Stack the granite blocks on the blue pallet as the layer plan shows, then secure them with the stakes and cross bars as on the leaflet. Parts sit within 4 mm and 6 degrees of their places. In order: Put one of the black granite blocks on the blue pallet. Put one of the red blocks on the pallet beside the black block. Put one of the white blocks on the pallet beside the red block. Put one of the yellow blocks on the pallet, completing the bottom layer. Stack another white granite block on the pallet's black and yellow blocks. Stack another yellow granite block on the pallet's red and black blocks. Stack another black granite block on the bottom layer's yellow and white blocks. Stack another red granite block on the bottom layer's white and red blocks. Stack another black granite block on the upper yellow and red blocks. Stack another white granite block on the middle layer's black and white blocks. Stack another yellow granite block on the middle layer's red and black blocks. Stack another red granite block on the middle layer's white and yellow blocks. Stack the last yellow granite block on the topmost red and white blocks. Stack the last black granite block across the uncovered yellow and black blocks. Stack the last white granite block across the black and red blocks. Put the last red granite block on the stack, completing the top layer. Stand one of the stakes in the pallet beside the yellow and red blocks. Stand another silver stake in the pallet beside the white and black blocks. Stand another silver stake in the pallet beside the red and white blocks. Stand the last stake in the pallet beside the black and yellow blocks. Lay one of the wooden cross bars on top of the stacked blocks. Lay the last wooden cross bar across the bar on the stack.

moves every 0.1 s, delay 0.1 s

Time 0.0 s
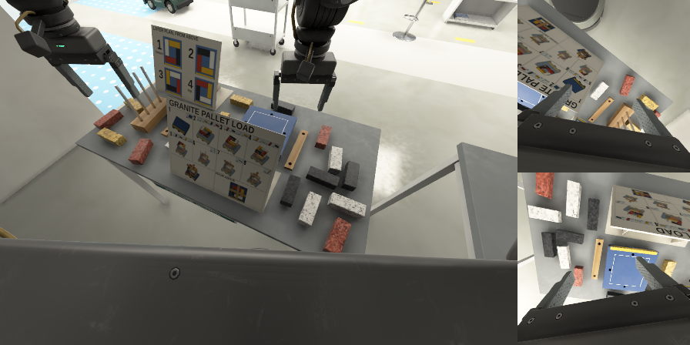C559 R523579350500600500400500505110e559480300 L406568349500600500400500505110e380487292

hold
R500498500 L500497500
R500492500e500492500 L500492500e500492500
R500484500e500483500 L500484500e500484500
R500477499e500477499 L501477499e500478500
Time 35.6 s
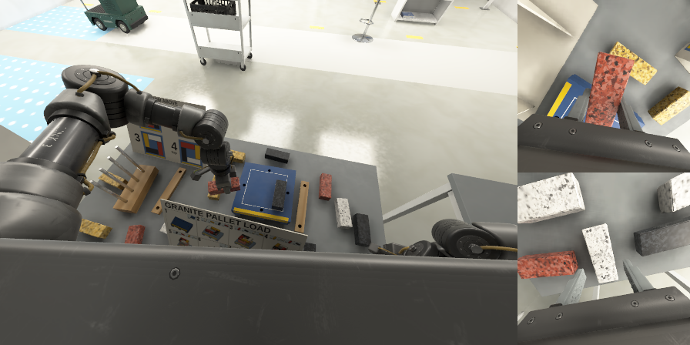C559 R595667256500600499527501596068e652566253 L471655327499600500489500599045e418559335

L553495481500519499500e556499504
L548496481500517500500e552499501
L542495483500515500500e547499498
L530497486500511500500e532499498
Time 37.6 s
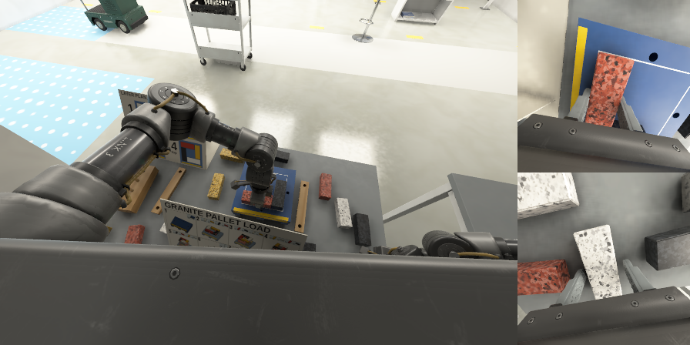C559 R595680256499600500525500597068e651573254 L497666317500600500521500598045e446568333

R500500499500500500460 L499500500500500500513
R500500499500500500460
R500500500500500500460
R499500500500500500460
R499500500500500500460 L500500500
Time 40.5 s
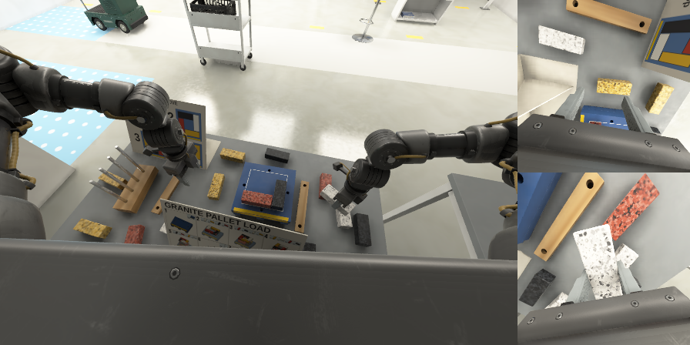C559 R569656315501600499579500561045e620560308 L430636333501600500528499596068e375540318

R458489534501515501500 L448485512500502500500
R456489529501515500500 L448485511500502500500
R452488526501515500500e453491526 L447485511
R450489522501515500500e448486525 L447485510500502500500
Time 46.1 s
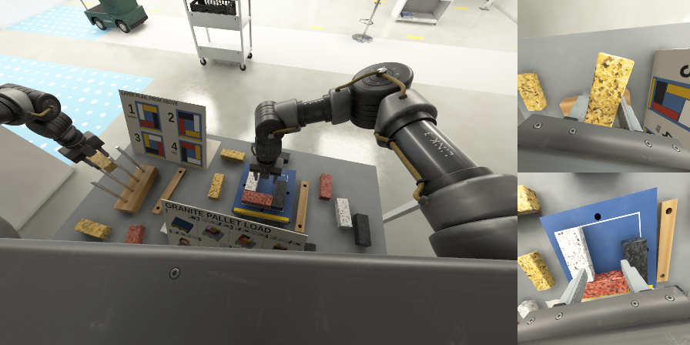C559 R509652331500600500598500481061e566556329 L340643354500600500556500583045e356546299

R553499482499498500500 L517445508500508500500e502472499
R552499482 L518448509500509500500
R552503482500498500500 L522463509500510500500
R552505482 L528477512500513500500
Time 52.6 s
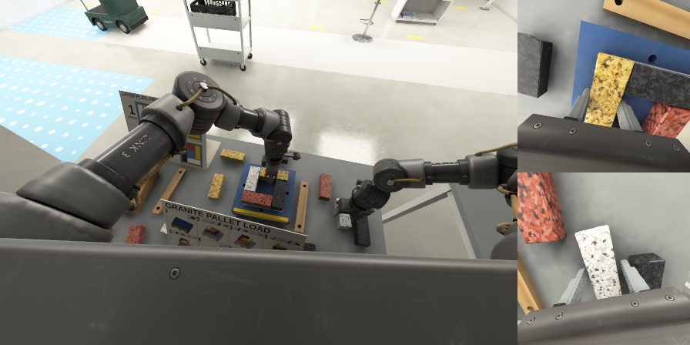C559 R584680305500600500599500489061e632572294 L511666346501600500480500402045e462561330

R500501500
hold
R500500499500500500460 L500500499500500500513
R500500499500500500460
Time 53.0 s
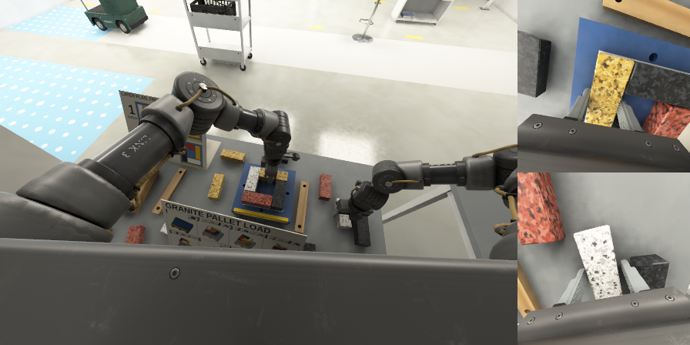C559 R584681305500600500599500489061e632572293 L511667346501600500480500402045e462562330

R500500500500500500460
R500499500500500500460
R500499500500500500460
R500499500500500500490
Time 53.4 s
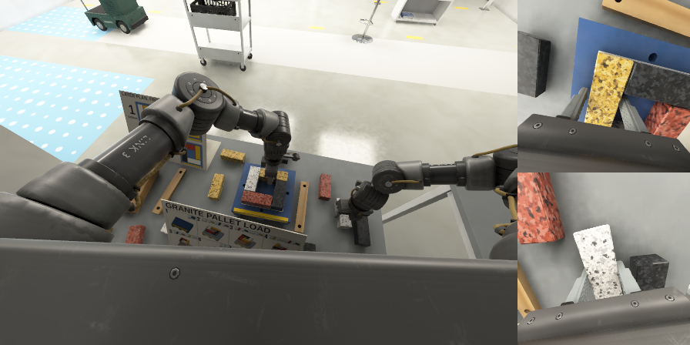C559 R585681305500600500599500489045e632572293 L511667346501600500480500402058e462562330

R499496500500500500490 L500496500
R498490501500500500490 L500491500
R494480503 L498483501
R488468505501501500500 L496474502
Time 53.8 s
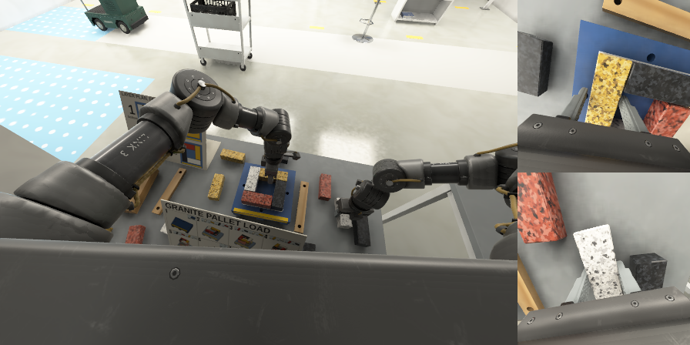C559 R583677305500600500599500489045e632570294 L510663346501600500479500402058e461559331

R479463508 L489472507500501500510
R468467512500501499500e476482530 L478477515
R459474517500502499500e466486537 L468485523500501500500
R454479520e460490537 L461491530500502500500
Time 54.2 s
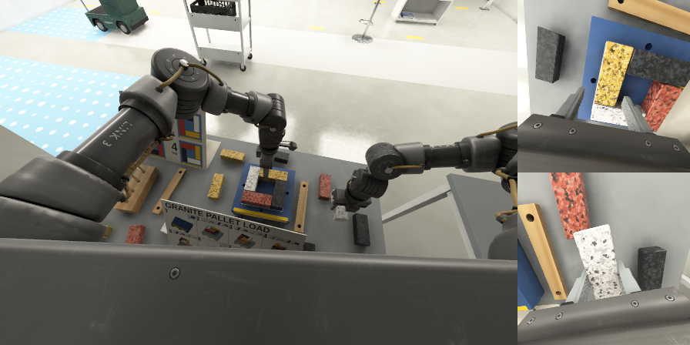C559 R571664311500600501599500487045e623563305 L503653352501600500478500402068e453551334

R453481520500502500500e458492533 L458496532
R453482520500502500500e457490531 L458498532500502500500
R453482519500502500500e456489528 L460504530500502500500
R452482519e455488525 L461511529500502500500
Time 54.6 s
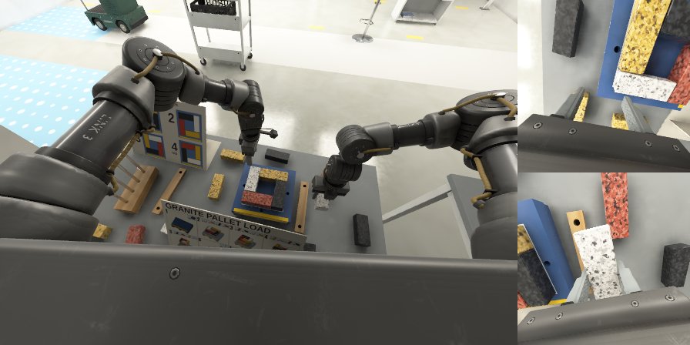C559 R552657319500600500599500484045e605560318 L486653365501600500475500403068e442549336

R453483519501502500500e455489521 L461518529500502500500e483520501
R452484520501502500500e455489518 L462522529500502500500e487527500
R454488520500502500500e456492515 L464523526e492528499
R456493518500502501500e458497511 L469522523501502500500e497525498
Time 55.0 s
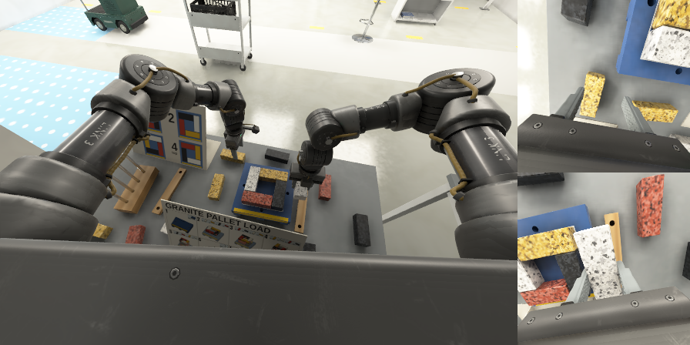C559 R533651327501600500598499482045e587556326 L470662377501600499473499404068e437559336

R465497514e467500507 L474518519
R477499509501501500500e478502504 L483511513
R488499505e487501502 L491505507
R496499501e495499501
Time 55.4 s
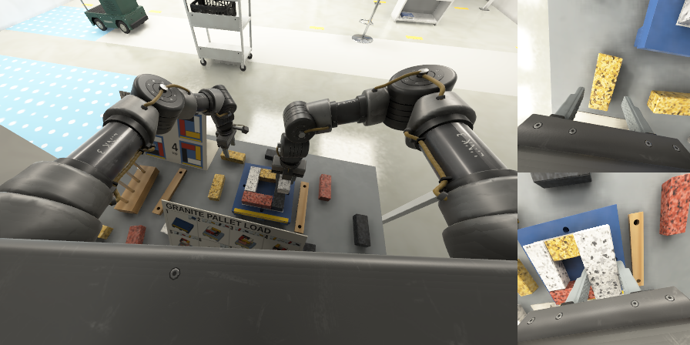C559 R521651332501600500598499480045e576557328 L462668384501600500471500404068e438565335

Re500499500
hold
L500500500
hold
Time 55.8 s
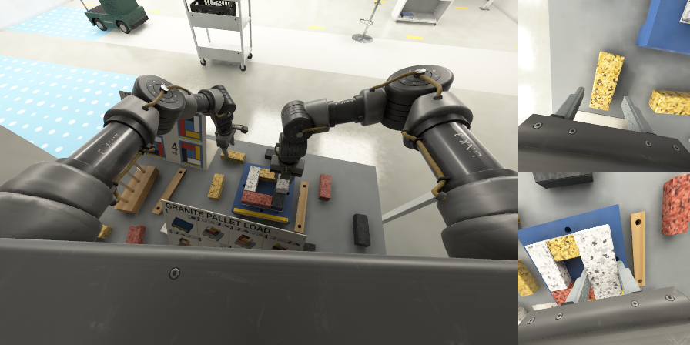C559 R521651332500600501598500480045e575557329 L462668384501600500471500404068e438566335

hold
R500506500 L501509500500500501500
R500513500500501501500 L502518500
R499514499 L502525499
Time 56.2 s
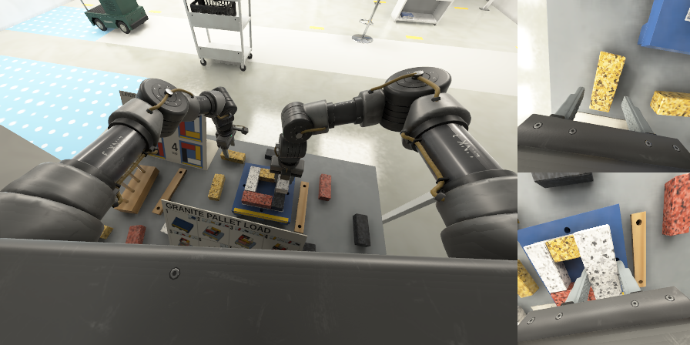C559 R521654332500600500598500479045e576559328 L462672384500600500471500404068e441570334

R498510499 L500526500
R496506497 L499522499500500500500
R497503498 L500514499
L500506500
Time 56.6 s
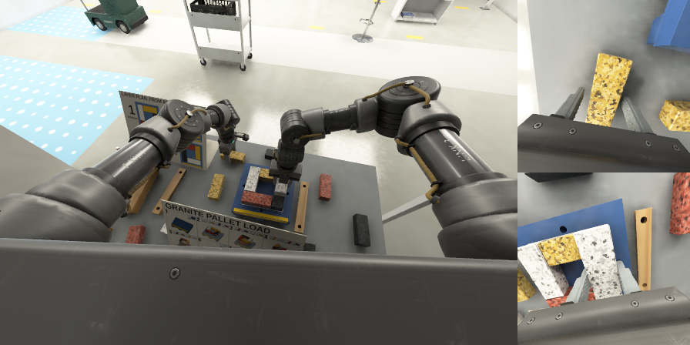C559 R520658332500600500598500479045e574562328 L462681384500600500471499404068e447579330

R500499499
R500499499500500500500
R500500500500500500513 L500500500500500500460
L499500500500500500460
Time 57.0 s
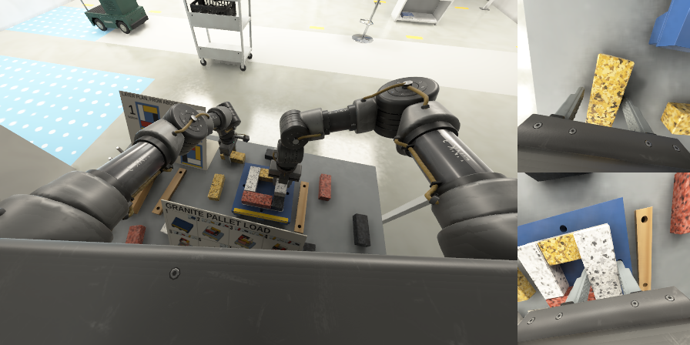C559 R520658332500600500598500479045e574562328 L462681384500600500471500404068e448580330

L500500500500500500460
L500500500500500500460
L500500500500500500460
L500500500500500500490
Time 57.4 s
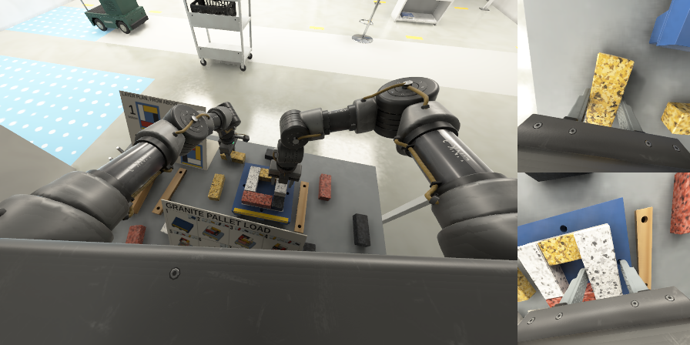C559 R520658332500600500598500479058e574562328 L462681384500600500471500404045e448580330

R500499499 L500499499500500500490
R500494499e500493501 L501493499500500500490
R500486500e500486502 L502484497
R501475499 L505468493
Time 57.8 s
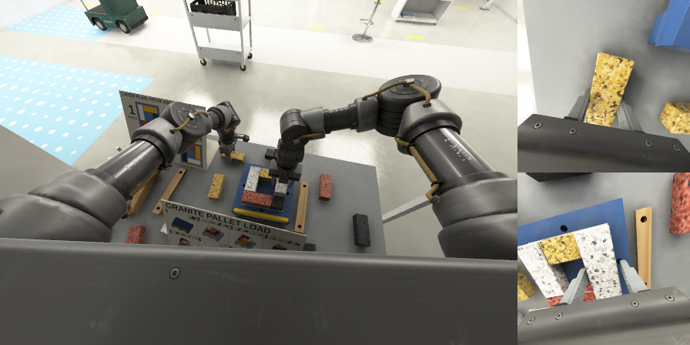C559 R520655331500600500598500479058e574559328 L462679383499600500471500404045e445576331

R505468496500500500510 L508454487
R515472492e514471500 L513447480
R527483486e523474497 L516450474499499500500
R540492481 L521455468499498500500
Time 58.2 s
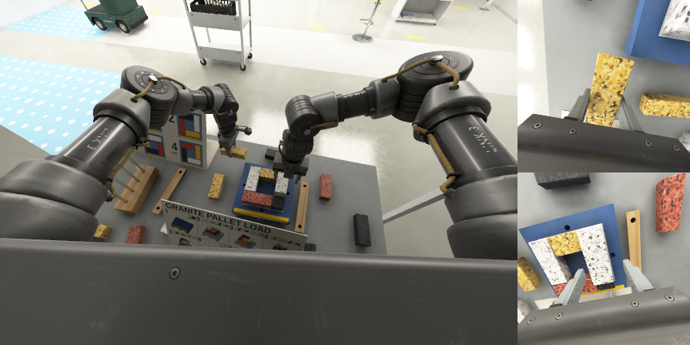C559 R526645329500600501598500479068e581549328 L467660376499600500472500404045e433557336

R548498477 L524462464
R550507475 L527473458500499500500
R549512476 L530481454500499500500
R547516477499501500500 L530485452499498500500
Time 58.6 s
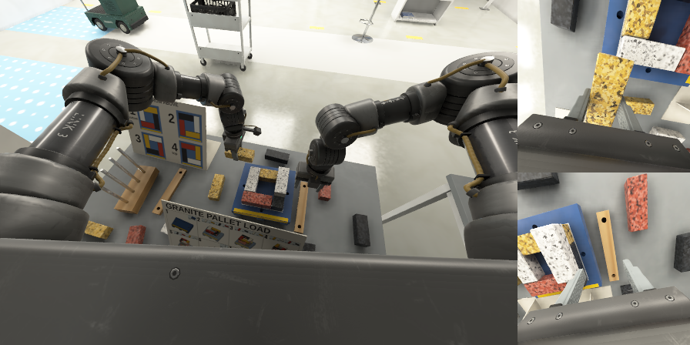C559 R546647319499600500598501479068e600551321 L478648359499600501474501403045e430548337

R547517477 L530486452
R548518476 L530487452499499499500
R548518477 L531488451500498500500
R548518477 L531491450
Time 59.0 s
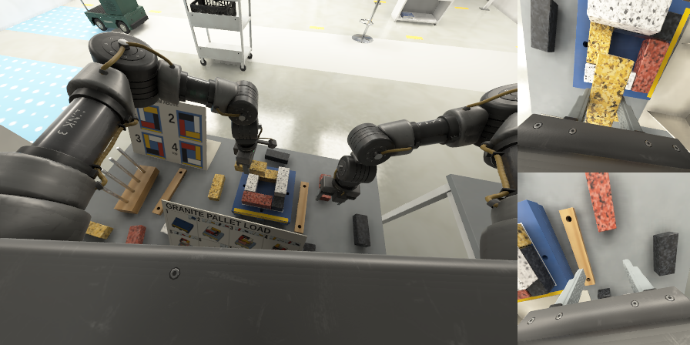C559 R566655309499600500598501478068e620557309 L490643339500600500476500403045e436547336

R548518476 L531496451499499500500
R548518476 L529503454499499500500
R547518478 L526507459
R544517479 L518508470500499499500e525506496
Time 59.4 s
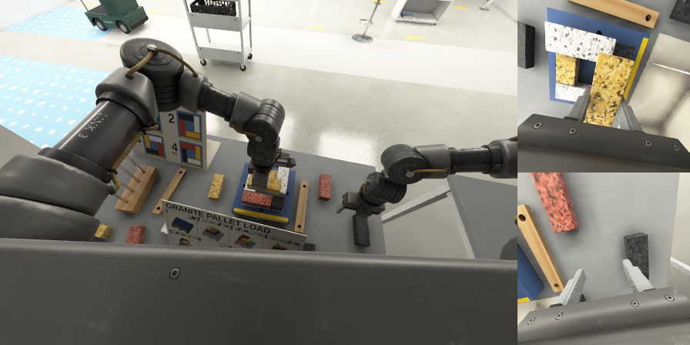C559 R586663299499600500598501478068e638561289 L502644320499600500478500402045e450550335

R539516481500501499500 L511505481e518496495
R528512486 L504502491e510494499
R517507492e506499488 Le504496499
R508503496e505499491
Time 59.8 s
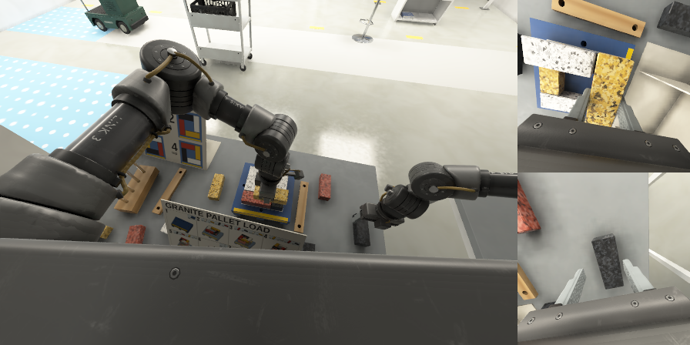C559 R599669293500600499597500477068e645562276 L505646315500600500479500402045e455549334

hold
hold
L501497500
hold
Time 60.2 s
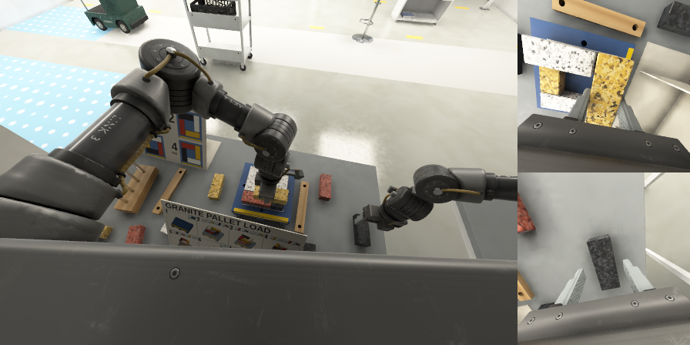C559 R600668293500600500597500477068e646562274 L505645315500600500479500402045e455549334

hold
R500507500 L500508499500499500500
R500514500 L500517499
R501518500501499501500 L500522499
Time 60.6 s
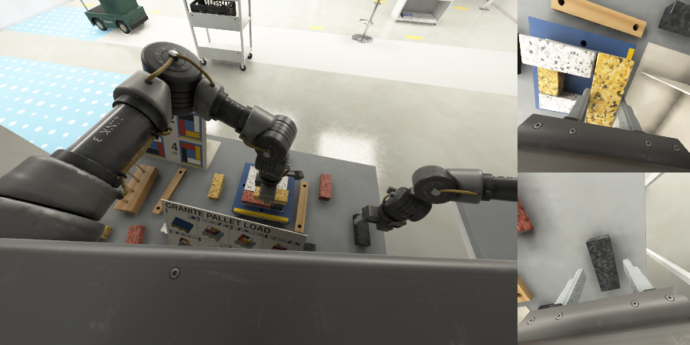C559 R600671293500600500597500477068e646563275 L505649314500600500479500402045e456552334

R500518499 L500522500
R500517499 L499516502
R500516500 L497510502
R500513500 L497505503
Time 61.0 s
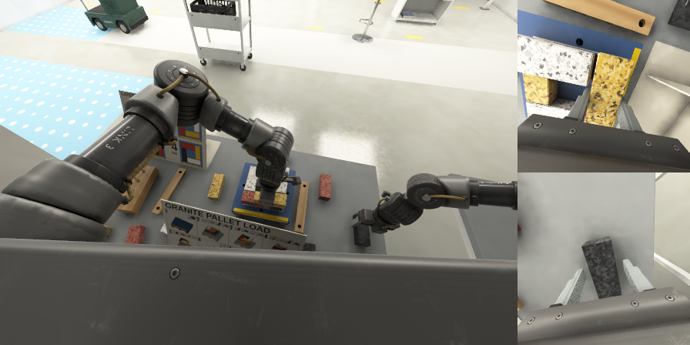C559 R600678293499600500598501478068e644568275 L505657315500600500479500402045e455558333

R500509500 L498502502
hold
R500501499 L500499500
hold
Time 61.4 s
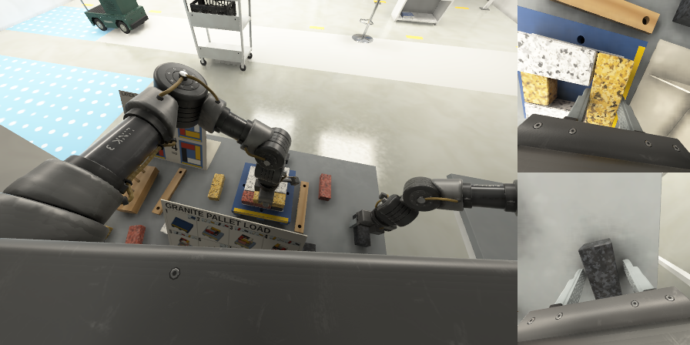C559 R600681293499600500598501478068e644569276 L504658316500600500479500402045e455558333

R499500500500500500460 L500500499500500500513
R499500500500500500460
R500500500500500500460
R500499499500500500460 L500500500
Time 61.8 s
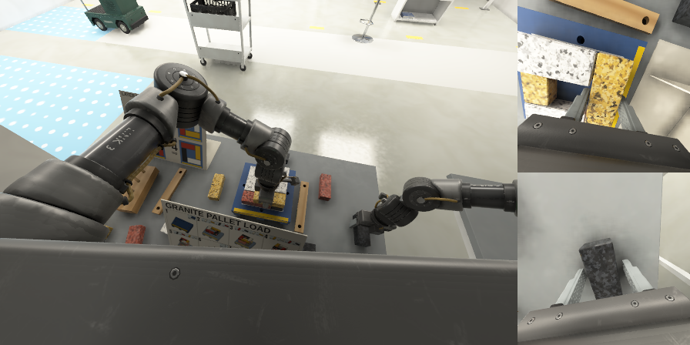C559 R600681293499600500598501478051e644569276 L505658315500600500479500402058e455558333

R500499500500500500460
R500499500500500499490
R499496501500501500490 L499497500
R497489502500501500490 L499490500
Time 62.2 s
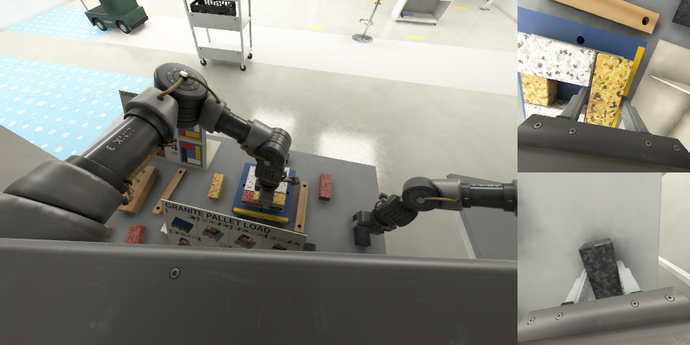C559 R600680293500600500597500478045e644569276 L505658316500600500479500402058e455558333

R492479504500504500500 L494480501500498500500
R483467509500507500500e495484515 L485471503500494500500
R473461514500511500500e490482525 L473470506500490500510
R465461519500515500500e481483535 L460477509500486500500
